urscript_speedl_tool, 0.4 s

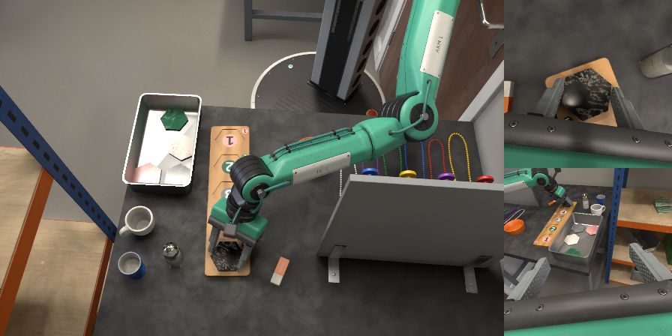R -340 693 836, 24 39 -89, -95 -9 -30, 110. L -56 924 271, -26 84 -47, -87 0 49, 64. Camera 961, 0 89 46, 100 0 0

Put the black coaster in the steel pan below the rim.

speedl(in_tool([0.000, 0.000, 0.000, 0.00, 0.00, 0.00]), a=5) # right
rq_move(0) # right
speedl(in_tool([0.018, 0.074, -0.102, -0.11, -0.01, 0.17]), a=5) # left
rq_move(146) # left
